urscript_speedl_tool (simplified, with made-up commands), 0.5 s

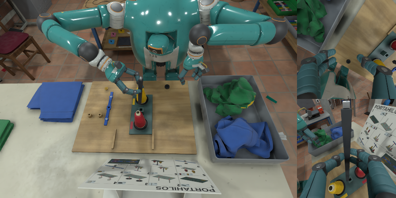R -71 516 407, 77 54 -35, -48 13 -87, 8, tips 0 -11 145, 12 14 146, -12 13 146. L 157 584 502, 0 100 0, -87 0 -49, 52, tips 0 35 145, 12 -34 147, -12 -34 147. Base. Camera 1622, -5 83 56, 100 6 0

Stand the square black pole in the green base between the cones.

right: speedl(in_tool([-0.042, -0.017, -0.026, 0.47, 0.25, -0.44]), a=5)
right: rq_move(255)
right: set_thumb([0.000, 0.000, 0.000])
right: set_index([0.000, 0.000, 0.000])
right: set_middle([0.000, 0.000, 0.000])
left: speedl(in_tool([0.000, 0.000, 0.000, 0.00, 0.00, 0.00]), a=5)
left: rq_move(150)
left: set_thumb([0.000, 0.000, 0.000])
left: set_index([0.000, 0.000, 0.000])
left: set_middle([0.000, 0.000, 0.000])
set_base([0.000, 0.000, 0.000])
